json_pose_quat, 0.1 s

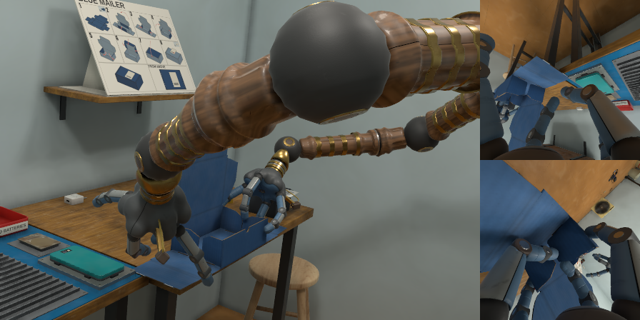R 688 -75 849, 1 79 -61, 2 61 79, 11, tips 0 -18 170, 74 2 180, 1 13 166, -88 0 182. L 681 337 905, 39 -48 -79, 6 87 -49, 11, tips 0 15 179, 139 0 161, 0 -15 179, -140 1 161. Base. Camera 78 1113 1309, 47 -86 -21, -86 -50 11
{"right": {"position": [0.688, -0.075, 0.849], "rotation": [0.001, 0.011, 0.898, 0.439], "gripper": 0.011, "thumb": [0.000, -0.018, 0.170], "index": [0.074, 0.002, 0.180], "middle": [0.001, 0.013, 0.166], "ring": [-0.088, 0.000, 0.182]}, "left": {"position": [0.681, 0.337, 0.905], "rotation": [0.201, -0.022, 0.945, -0.256], "gripper": 0.011, "thumb": [0.000, 0.015, 0.179], "index": [0.139, 0.000, 0.161], "middle": [0.000, -0.015, 0.179], "ring": [-0.140, 0.001, 0.161]}, "base": [0.000, 0.000, 0.000]}

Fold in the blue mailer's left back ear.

{"right": {"position": [0.689, -0.074, 0.846], "rotation": [0.005, 0.014, 0.898, 0.440], "gripper": 0.007, "thumb": [0.002, -0.017, 0.170], "index": [0.043, -0.001, 0.176], "middle": [0.002, 0.009, 0.164], "ring": [-0.065, -0.002, 0.183]}, "left": {"position": [0.662, 0.336, 0.907], "rotation": [0.197, 0.056, 0.939, -0.276], "index": [0.139, 0.001, 0.161], "ring": [-0.139, 0.001, 0.161]}}
